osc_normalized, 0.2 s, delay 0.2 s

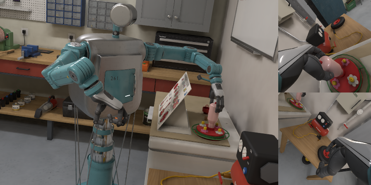R 601 -379 261, 0 0 -100, 61 79 0, 26, tips 16 18 107, 16 75 108, 6 44 74. L 477 401 168, 0 0 -100, -91 41 0, 51, tips 15 -12 124, 24 -79 125, 6 -78 126. Base. Camera 1360 -918 682, -72 62 -29, 62 77 10

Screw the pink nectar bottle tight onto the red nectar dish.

[0.000, 0.000, 0.000, 0.000, 0.000, 0.000, 0.46, 0.000, 0.000, 0.000, 0.000, 0.000, 0.000, 0.000, 0.000, 0.000, 0.000, -0.001, 0.003, -0.001, -0.006, -0.602, 0.31, 0.002, -0.016, -0.002, 0.000, 0.015, -0.001, 0.000, 0.022, -0.005, 0.000, 0.000, 0.000]
